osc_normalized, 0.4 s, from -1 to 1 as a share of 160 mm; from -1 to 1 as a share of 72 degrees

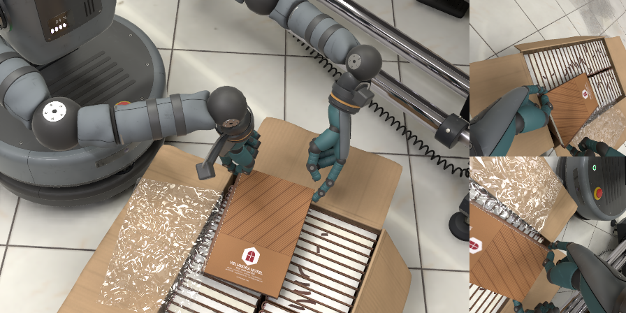R 504 114 324, 52 48 -71, -77 -11 -63, 0, tips 33 78 94, 30 117 118, 6 41 64, -10 37 58, -22 37 54. L 537 166 315, -37 -80 -47, -71 -9 70, 0, tips 33 -78 95, 29 -116 119, 5 -40 64, -10 -38 59, -22 -37 55. Camera 976 -422 1391, -40 40 -82, 67 74 3

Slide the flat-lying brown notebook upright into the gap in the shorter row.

[-0.006, 0.009, 0.127, 0.000, 0.000, 0.000, 1.00, 0.000, 0.000, 0.000, -0.004, -0.038, 0.008, 0.000, 0.000, 0.000, 0.000, 0.000, 0.000, 0.000, 0.000, 0.000, -0.006, 0.006, 0.129, 0.000, 0.000, 0.000, 1.00, 0.000, 0.000, 0.000, 0.001, 0.035, 0.004, 0.000, 0.000, 0.000, 0.000, 0.000, 0.000, 0.000, 0.000, 0.000]
